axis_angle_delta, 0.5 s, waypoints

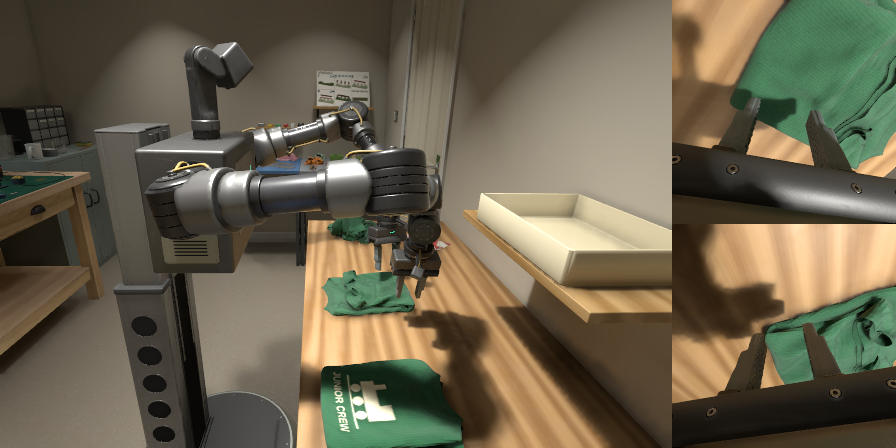R 546 -95 85, -3 22 -97, -100 0 3, 39. L 526 95 69, 2 -14 -99, -91 -41 4, 50. Base. Camera 309 -908 566, 6 94 -34, 100 -5 2

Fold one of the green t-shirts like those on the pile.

right position: 0.5 3.6 -2.6; rotation: 0.01 1.00 -0.02 0.8
left position: 2.0 1.5 -1.2; rotation: -0.19 -0.03 -0.98 19.5; gripper: 4.0
base: 0.0 0.0 0.0
